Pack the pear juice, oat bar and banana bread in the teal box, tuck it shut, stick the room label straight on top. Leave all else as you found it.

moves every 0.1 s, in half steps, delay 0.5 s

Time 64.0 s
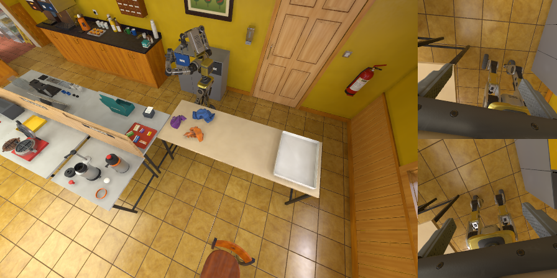C559 R410828808500600500551500586110e469772849 L373840746500600500551500586110e371810678

B517500522
B522500529
L501500498 B527501535
R498500499 B531501540
B535502546
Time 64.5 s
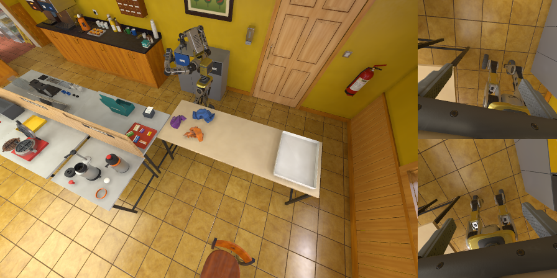C559 R407827809500600500551500586110e465772851 L370840746500600500551500586110e369810679

B538502551
B542502556
B546502561
B549503565
B552504569
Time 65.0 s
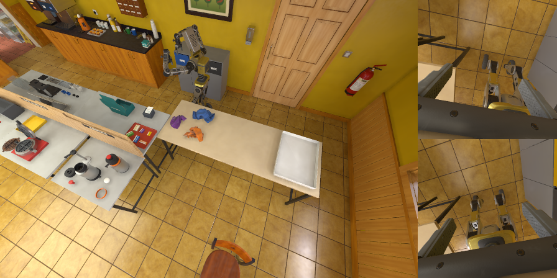C559 R389828807500600500540500591110e443772855 L360840741500600500540500592110e367810673

R499500497 B554504572
L499500497 B557504575
L501500498 B559504578
B561504581
B562505583
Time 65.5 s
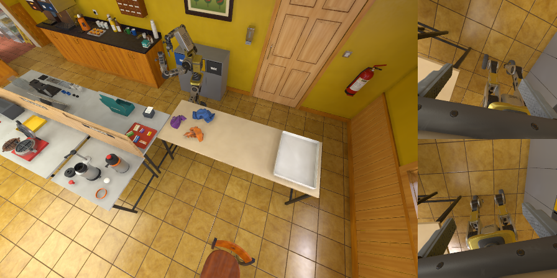C559 R358828798500600500519500598110e400772856 L344840727500600500519500598110e365810662

B562505583
B563505584
B564505585
B564505585
B563505583
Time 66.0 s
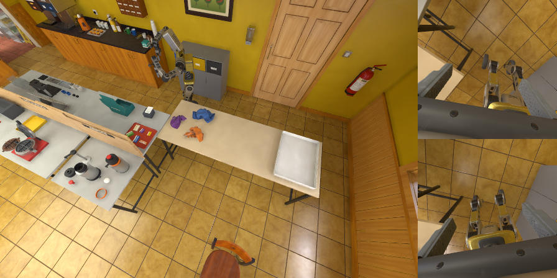C559 R321828775500600500490500600110e344772843 L329840703500600500490500600110e367811647

B562505582
B560505581
B559504579
B557504576
L500500500 B555504573
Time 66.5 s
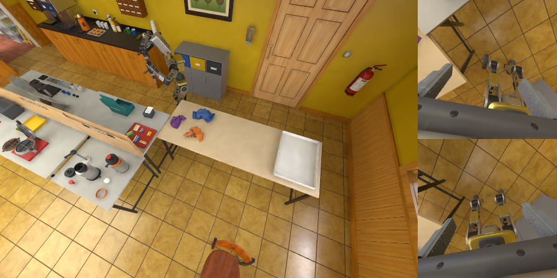C559 R290828739500600500459500591110e290772811 L320840673500600500459500591110e374811633

B553503570
B550503567
B546503562
B543502557
B540501552
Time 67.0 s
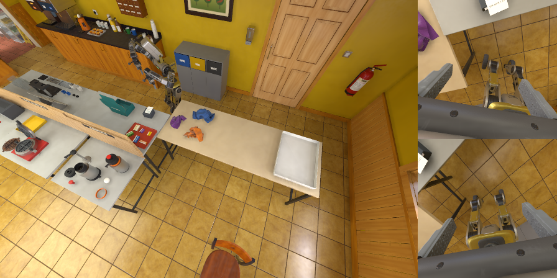C559 R272828697500600500434500575110e251772766 L321840643500600500434500575110e385811621

B536501547
B531502542
B527501536
B523501530
L497500501 B518500524
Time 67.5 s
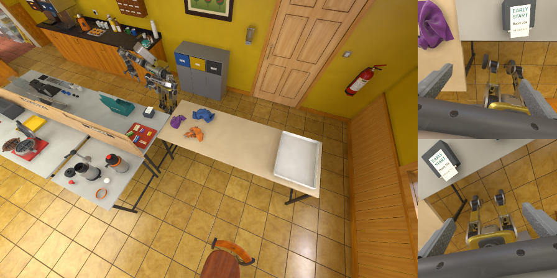C559 R268828660500600500417500556110e231772722 L328840620500600500417500556110e396811615

R499500502 B513500518
B508500512
L499498502 B504500505
R499500502
hold
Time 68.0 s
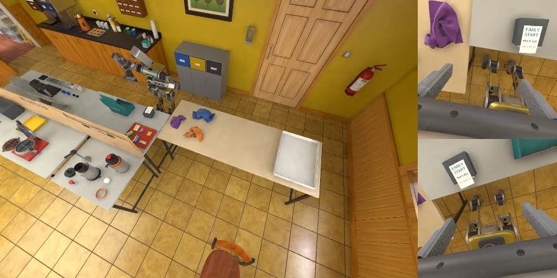C559 R270828638500600500410500543110e223772693 L336840607500600500410500543110e403811612

L500500500
hold
hold
hold
hold
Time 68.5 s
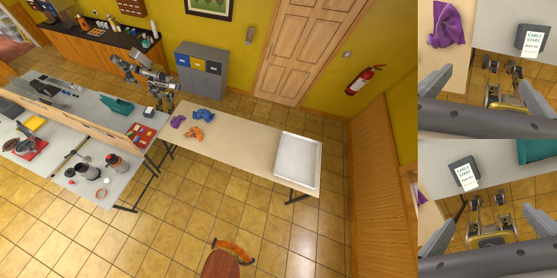C559 R271828632500600500408500539110e222772686 L337840604500600500408500539110e405810612

B501500496
B502500487
B503500476
B505500466
L497500501 B507500457
R498500499 B508500448
R497500501 L498500499 B509499440
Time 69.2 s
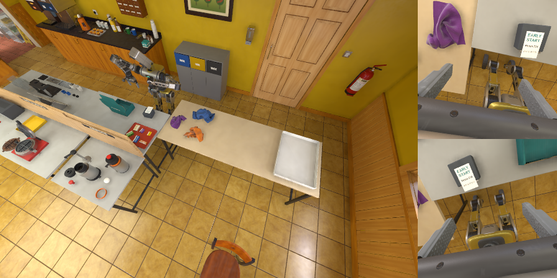C559 R270828633500600500408500540110e222772686 L337840604500600500408500540110e404810611

B510499433
B511499428
L498500499 B512499424
B512499422
B512499421
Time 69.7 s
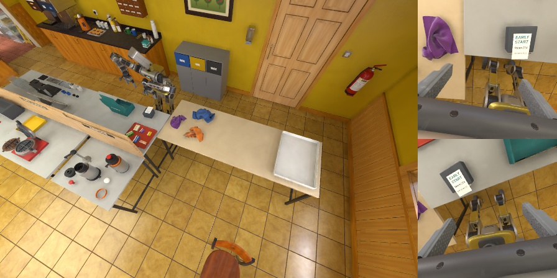C559 R260828637500600500415500552110e219772697 L321840600500600500415500552110e389810597

B512499422
B511499424
B511500427
B510500432
B509499438
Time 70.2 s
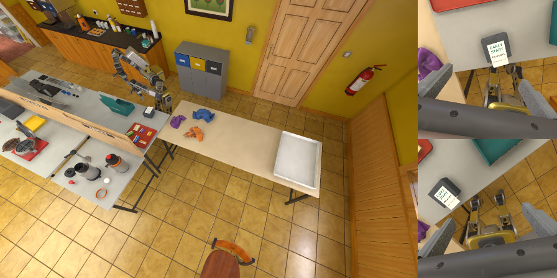C559 R240828650500600500432500574110e217772719 L289840597500600500432500574110e353810576

B508499445
B507500454
B506500464
L503500497 B504500474
R501500498 B503500484
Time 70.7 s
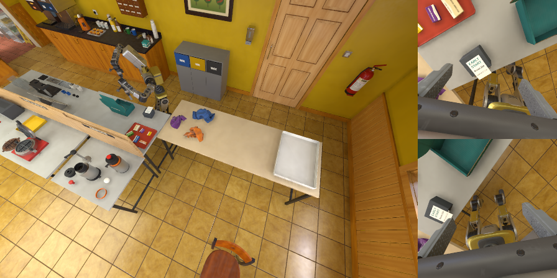C559 R225828669500600500456500590110e223772741 L257840604500600500456500590110e313810566

hold
hold
hold
R500500500
hold
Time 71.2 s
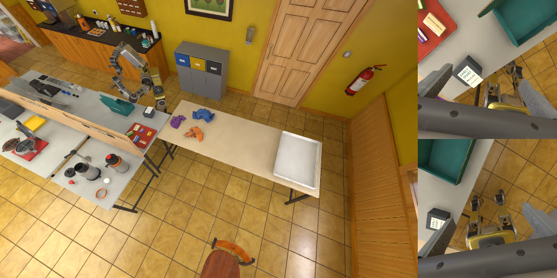C559 R219828681500600500471500596110e228772753 L240840612500600500471500596110e289810565

hold
hold
hold
R500508500e500508500 L500508500e500508500
R500522500e500522500 L500522500e500522500
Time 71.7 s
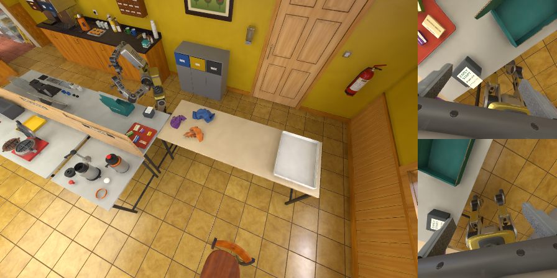C559 R218828682500600500472500596110e228772753 L239840612500600500472500596110e288810565

R500536500e500536500 L500536500e500536500
R500546500e498542499 L500546500e500544500
R500552500e497544501 L500552500e501546498
R500546500e497542501 L500546500e501542498
R500540500e500540500 L500540500e500540500
R500538500e500540500 L500538500e500540500
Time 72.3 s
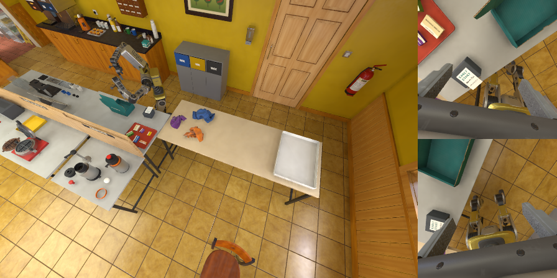C559 R218831682500600500472500596110e228774753 L239843612500600500472500596110e288813565

R500540500e500540500 L500538500e500540500
R500538500e500540500 L500538500e500538500
R500540500e500540500 L500540500e500540500
R500538500e500540500 L500540500e500540500
R500540500e500540500 L500540500e500540500
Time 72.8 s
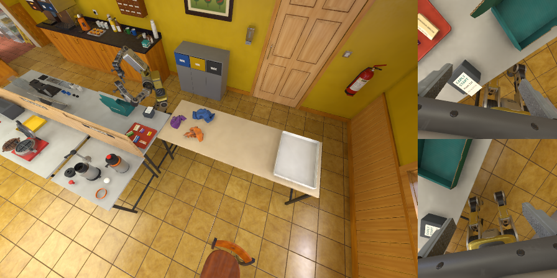C559 R218844682500600500472500596110e228786753 L239856612500600500472500596110e288824565

R500538500e502540501 L500538500e500540500
R500530500e504538500 L500530500e499536502
R500516500e504526500 L500516500e499524502
hold
hold
